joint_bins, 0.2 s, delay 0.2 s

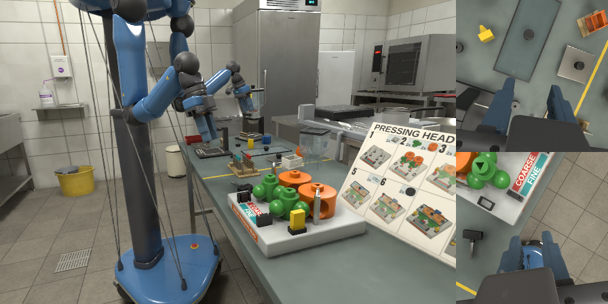R joints 22 -12 138 0 -107 -4, 373 -334 1033, 32 -13 -94, -31 -95 3, 26. L joints 22 -12 138 0 -107 24, 374 334 1033, 32 13 -94, 70 -70 15, 44. Torso joints 781. Base. Camera 619 -1076 1208, -24 93 -28, 97 24 -3

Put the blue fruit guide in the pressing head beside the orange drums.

128 128 128 128 128 128 71 139 135 116 130 130 142 200 128 128 128 128
